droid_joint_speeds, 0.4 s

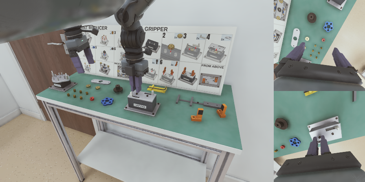R joints 90 -8 -127 75 -54 9 3, 459 50 95, 1 0 -100, -12 -99 0, 14. L joints 90 56 -110 105 -64 -2 -119, 458 291 169, 4 -13 -99, -97 -24 -1, 94. Torso joints 576. Base. Camera -35 -183 415, 77 36 -52, 39 -92 -5

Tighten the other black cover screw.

[-0.14, 0.00, 0.03, -0.11, -0.04, -0.09, -0.11, 0.85, -0.01, 0.00, 0.00, -0.01, 0.01, 0.00, -0.01, 0.00, 0.005, 0.000, 0.000, 0.000]
